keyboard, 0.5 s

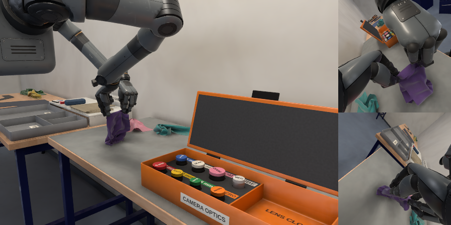R -267 242 1117, 11 99 9, -65 0 76, 0, tips 16 37 124, 24 51 125, 6 51 125, -14 43 56. L -197 244 1178, -8 99 -7, -64 1 77, 0, tips 16 -34 124, 24 -48 124, 6 -47 124, -14 -43 56. Camera 397, 0 21 98, 100 0 0

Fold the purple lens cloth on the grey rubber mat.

R> d37 f39 s42 L> d37 f39 s42
